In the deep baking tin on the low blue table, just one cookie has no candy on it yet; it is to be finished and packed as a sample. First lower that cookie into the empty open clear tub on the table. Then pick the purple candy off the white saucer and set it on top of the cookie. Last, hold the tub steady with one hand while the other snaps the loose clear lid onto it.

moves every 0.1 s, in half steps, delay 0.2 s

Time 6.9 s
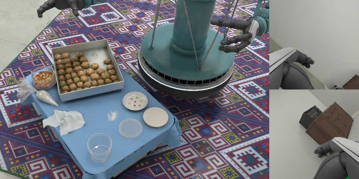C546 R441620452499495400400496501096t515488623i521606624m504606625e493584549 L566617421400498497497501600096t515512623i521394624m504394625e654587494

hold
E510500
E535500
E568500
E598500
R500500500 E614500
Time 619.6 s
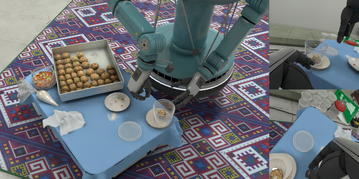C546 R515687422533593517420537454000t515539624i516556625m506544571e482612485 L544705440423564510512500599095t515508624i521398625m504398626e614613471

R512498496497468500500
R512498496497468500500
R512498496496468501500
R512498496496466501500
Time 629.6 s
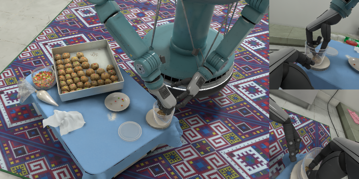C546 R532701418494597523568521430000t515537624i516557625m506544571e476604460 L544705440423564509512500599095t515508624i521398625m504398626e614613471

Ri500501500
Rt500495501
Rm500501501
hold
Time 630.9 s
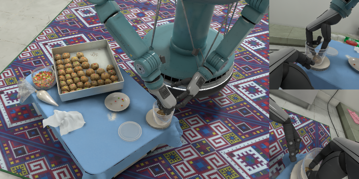C546 R532701418494597523568521429000t514536624i516559625m507544570e476604460 L544705440423564509512500599095t515508624i521398625m504398626e614613471

Rt501502499i500497499m500500504
Rt501508498i501492498m500500501
Rt502512496i502487495m500500497
Rt502514495i503486494
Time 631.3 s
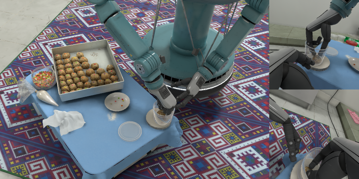C546 R532701418494597523568521430000t515539623i516557625m506543573e476604460 L544705440423564509512500599095t515508624i521398625m504398626e614613471

Rt501510496i502490496m500500497
Rt500495502i499505502m500500503
Rt500496501
Rt500498500i499502500m500500501
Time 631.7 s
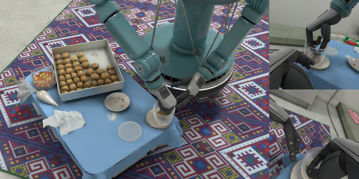C546 R532701418494597523568521430000t515542622i517552624m506543570e476604460 L544705440423564509512500599095t515508624i521398625m504398626e614613471

Rt500496501i500502501m500500502
Ri500501501
Rt500497501m500500502
R500498500m500501501
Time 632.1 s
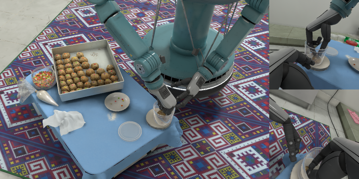C546 R532701418494597523568521430000t515539624i516556625m506543573e476604460 L544705440423564509512500599095t515508624i521398625m504398626e614613471

R500496500
R500494500t500498501
R500492500m500501501
R500490500t500497501
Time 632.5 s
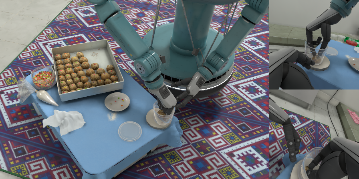C546 R532701418494597523568521429000t515539624i516557626m506543574e475604460 L544705440423564509512500599095t515508624i521398625m504398626e614613471

R502488499e491494494
R502484499t500497501m500501501
R500476500
R500470500
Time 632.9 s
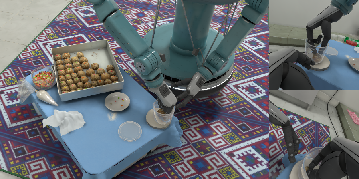C546 R532698418494597522568521430000t515538624i516557626m506543574e473603460 L544705440423564509512500599095t515508624i521398625m504398626e614613471

R502466499t501497501
R502468499m500501501
R500476500t501496500
R500484500t500496500
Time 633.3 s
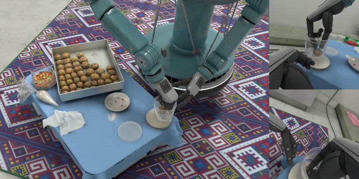C546 R532692418494597523568521429000t515538625i516557626m506543574e469602461 L544705440423564509512500599095t515508624i521398625m504398626e614613471

R500492500
Rm500501502
hold
Rt501494501
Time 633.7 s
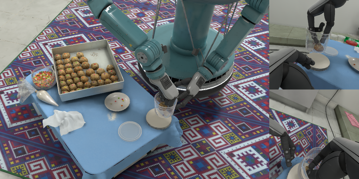C546 R532689418494597523568521429000t515539624i516557626m506543574e468601461 L544705440423564509512500599095t515508624i521398625m504398626e614613471

Rm500502501
R498506501
R496512501t501493502
R492518503
R489522505t501492502
R490524507m500502502
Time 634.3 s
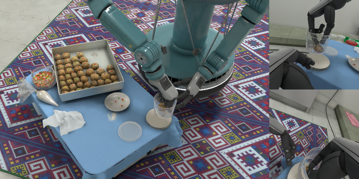C546 R531691418494597523568521429000t515538624i516557626m506544574e469602461 L544705440423564510512500599095t515508624i521398625m504398626e614613471

R489524505t501492502
R491524504
R494524505
R497520502m499502503
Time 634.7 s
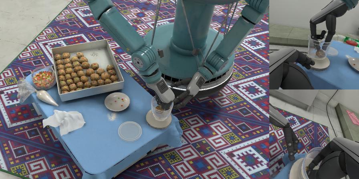C546 R529696419494597523568521430000t515538624i516557626m507544574e470603462 L544705440423564509512500599095t515508624i521398625m504398626e614613471

R498514501t501492501
R500510500
R500508500
R500506500t501491502
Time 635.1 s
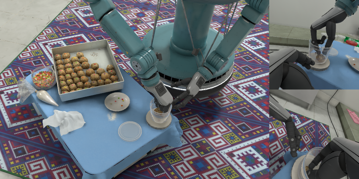C546 R529700419494597523568521430000t515538624i516557626m506543574e472603462 L544705440423564509512500599095t515508624i521398625m504398626e614613471

R500506500t501490502
hold
hold
hold
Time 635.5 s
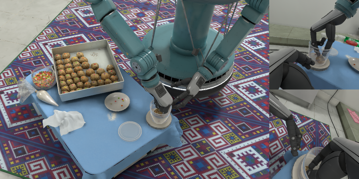C546 R529701419494597523568521430000t515538624i516557626m506543574e473604461 L544705440423564509512500599095t515508624i521398625m504398626e614613471

Rt501499501i501495499m501501501
Rt500503501i500494500m501500500
Rt500504500i500494499
Rt500502499i500498499
Rt501514495i502487495m500500498
Rm500500497
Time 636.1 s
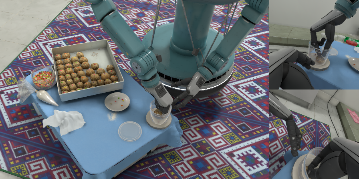C546 R529701419494597523568521430000t515540624i517552625m507543574e473604461 L544705440423564509512500599095t515508624i521398625m504398626e614613471

Rt501505499i501496499m500500497
Rm500500497
Rt501503499i501497499m500500497
Rm500500497
Rm500500497
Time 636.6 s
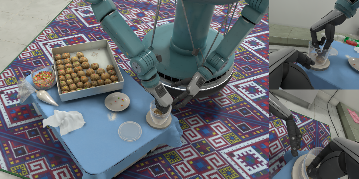C546 R529701419494597523568521430000t515541624i517552625m507544570e473604461 L544705440423564509512500599095t515508624i521398625m504398626e614613471

Rm500500499
Ri500497499
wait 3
R502498499t501503498
R502496499
R500494500
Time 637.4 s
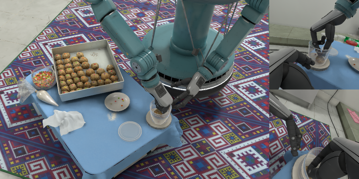C546 R529701419494597523568521430000t515541624i517552625m507544568e473604461 L544705440423564509512500599095t515508624i521398625m504398626e614613471

R500494500t500503499
R500494500
R499494498
R499494498
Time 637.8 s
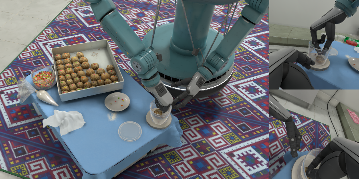C546 R529700419494597523568521430000t515540624i517552625m507544568e472603462 L544705440423564509512500599095t515508624i521398625m504398626e614613471

R500496500
hold
hold
R500490500
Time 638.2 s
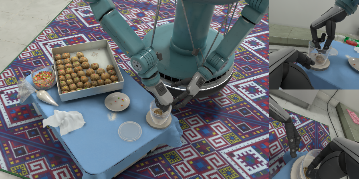C546 R529699419494597523568521429000t515540624i517552625m507544568e471603462 L544705440423564509512500599095t515508624i521398625m504398626e614613471

R502478499
R502466499i501498499
R502460499
R502464499
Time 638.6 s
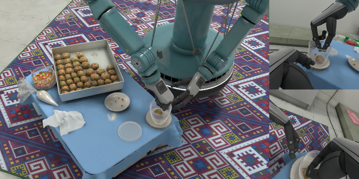C546 R529695419494597523568521429000t515540624i517552625m507544568e469602462 L544705440423564509512500599095t515508624i521398625m504398626e614613471

R502472499e485490493
R500486500
hold
hold
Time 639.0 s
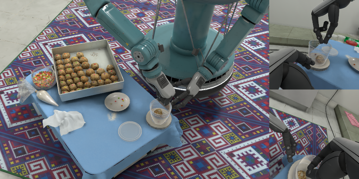C546 R529689419494597522568521429000t515540624i517552625m507544568e466600462 L544705440423564509512500599095t515508624i521398625m504398626e614613471

hold
R500492500497504500500 L507500492500504500500
R500486503492512499500 L515500484499506498500
R496490505486520498500 L528500470500510497500
R496496508482526496500 L533502461500514497500
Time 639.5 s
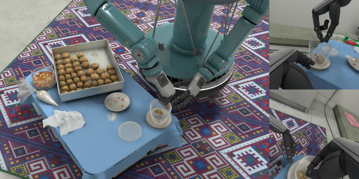C546 R529687419495598520565518426000t515540624i517552625m507544568e465601464 L545705438424564511514500599095t515508624i521398625m504398626e616613470

R496498508479530495500 L535502452500514497500
R494500509478532497500i500497499 L531500448499510498500
R496500508478532497500 L528500447499506498500
R496500508478530497500 L525500447
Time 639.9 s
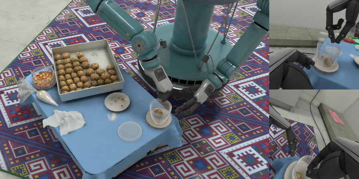C546 R529686420501600507549505413000t515540624i517552625m507544568e465606479 L552705429426565518523500597095t515508624i521398625m504398626e624614462

R496500505479526498500 L523500446
R496500505483520497500 L521500445
R498500504490512500500 L521500445
L521500447
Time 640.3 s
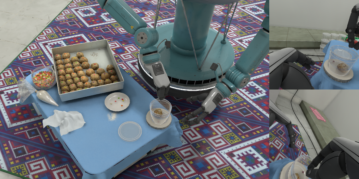C546 R528686421503600492531492405000t515540624i517552625m507544568e472610494 L557705418427566518524500597095t515508624i521398625m504398626e626613453

L517500458
L510500470
L507500485
hold
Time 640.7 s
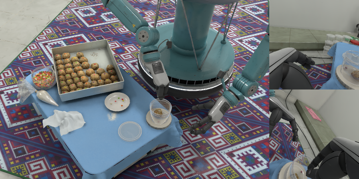C546 R528686421503600490529490405000t515540624i517552625m507544568e473610496 L561705409427566518524500597095t515508624i521398625m504398626e626613446

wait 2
Rt500502500i500500501m500500501
Rt500491502i499514503m499499511
Rt500473503i500532503m498509535
Rt501459502i502547499m498536553
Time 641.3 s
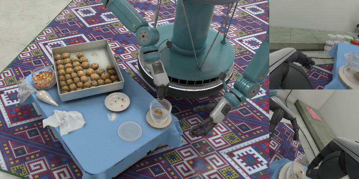C546 R528686421503600490529490405000t515540624i517553626m507544569e473610496 L561705408427566518524500597095t515508624i521398625m504398626e626613446

Rt501461499i504540497m498561545
Rt501472496i504525496m499556523
Rt500482496i503514496m500533504
Ri502508497m500512499
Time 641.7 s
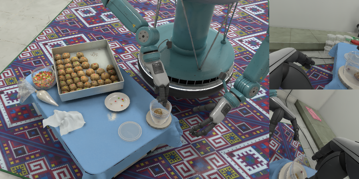C546 R528686421503600490529490405075t515501626i519596627m504585625e473610496 L561705408427566518524500597095t515508624i521398625m504398626e626613446

Rt500495499
Rt500506501i500501500m500497500
Rt500512501i500495500m500491500
R500502500499500498500t500512501i500491500m500488500
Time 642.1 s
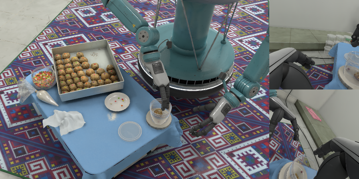C546 R528686421503600490529490405096t515489623i521601626m504605625e473610496 L561705408427566518524500597095t515508624i521398625m504398626e626613446

Rt500512500i500490499m500488500
R500504500t500512500i500491499m500488500
Rt500513500i500490500m500488500
R498502501t500512500i500487500m500488500
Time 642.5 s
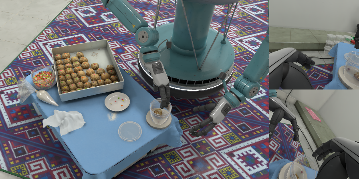C546 R528687421503599490529489405071t515504624i521590625m504591625e473610496 L561705408427566518524500597095t515508624i521398625m504398626e626613446

R498502501t500505500i500494500m500495500
Rt500503500i500495500m500495500
R500504500m500499500
Rt500511499i500492499m500496499
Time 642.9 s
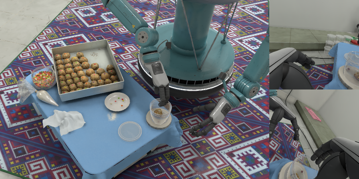C546 R528687421503599490529489405051t516514624i521580625m504581625e473610496 L561705408427566518524500597095t515508624i521398625m504398626e626613446

R500502500t500502500i500498500m500498500
R500502500t500509499i500493499m500495499
Rt500496500i500502500m500500501
R500504500i500502500
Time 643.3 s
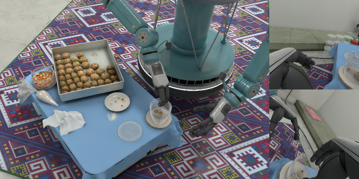C546 R528688421503599490529489405042t515520624i521575625m504577625e474610496 L561705408427566518524500597095t515508624i521398625m504398626e626613446

hold
R500502500
R500502500
R500504500
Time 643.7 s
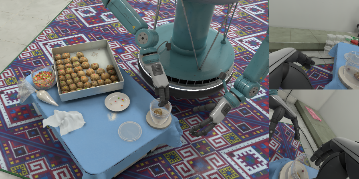C546 R528688421503599490529489405046t515517624i521577625m504578626e474610496 L561705408427566518524500597095t515508624i521398625m504398626e626613446

hold
hold
hold
R500504500
R500510500
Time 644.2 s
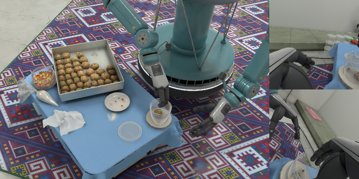C546 R528689421503599490529489405046t515516624i521577625m504578626e474610496 L561705408427566518524500597095t515508624i521398625m504398626e626613446

R500518500497500500500
R500526500494500499500
R500532500
R499534498497502500500
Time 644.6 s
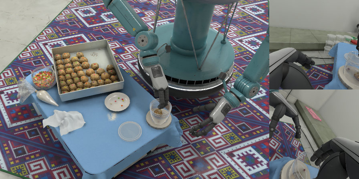C546 R528693421504599488529488405046t515516624i521577625m504578626e477611497 L561705408427566518524500597095t515508624i521398625m504398626e626613446

R500536500
R502534499
R499532496
R500528497
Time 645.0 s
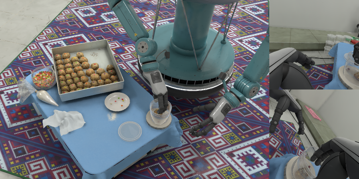C546 R528700420504599487528486405046t515516624i521577625m504578626e483613496 L561705408427566518524500597095t515508624i521398625m504398626e626613446

R502520499
R502514499
R500508500
hold
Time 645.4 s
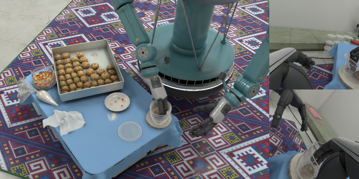C546 R528705420504599487528486405046t515516624i521577625m504578626e488614495 L561705408427566518524500597095t515508624i521398625m504398626e626613446

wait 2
R500502500
R500506500500498500500
R500506500
R499506498
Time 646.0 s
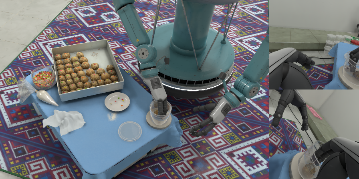C546 R528705420504599487528486405046t515516624i521577625m504578626e489614495 L561705408427566518524500597095t515508624i521398625m504398626e626613446

R500506500
hold
R500502500
hold
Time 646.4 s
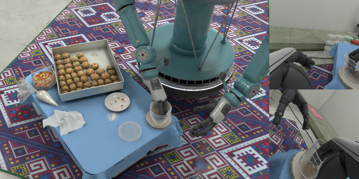C546 R528707420504599487529486405046t515516624i521577625m504578626e490614494 L561705408427566518524500597095t515508624i521398625m504398626e626613446

hold
R500500500
Rt500503500i500498500m500497499
Rt500508500i500492500m500491499
Rt500512500i500489500m500488499
Rt500505500i500495500m500495500
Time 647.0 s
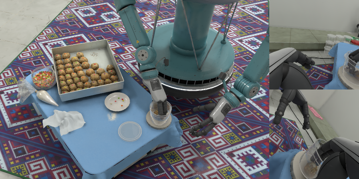C546 R528707420504599487529486405044t515517624i521576625m504576625e490614494 L561705408427566518524500597095t515508624i521398625m504398626e626613446

Rt500503500m500501500
Rt500503499m500502500
Rt500505499i500498499m500499499
Ri500497500m500498500
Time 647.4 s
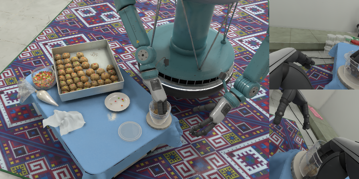C546 R528707420504599487529486405032t515524624i521570625m504570625e490614494 L561705408427566518524500597095t515508624i521398625m504398626e626613446

hold
Ri500497500
Ri500496499
Rm500498499
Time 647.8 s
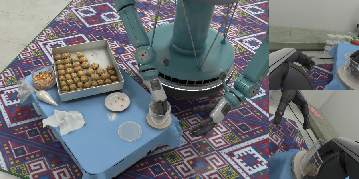C546 R528707420504599487529486405030t515525624i521570625m504570625e490614494 L561705408427566518524500597095t515508624i521398625m504398626e626613446

hold
Rt500504500m500498500
hold
hold
Rt501505499i500498500
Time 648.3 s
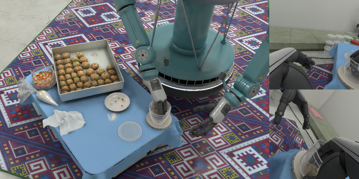C546 R528707420504599487529486405030t515524624i521569625m504569625e490614494 L561705408427566518524500597095t515508624i521398625m504398626e626613446

hold
hold
hold
Rt500504499
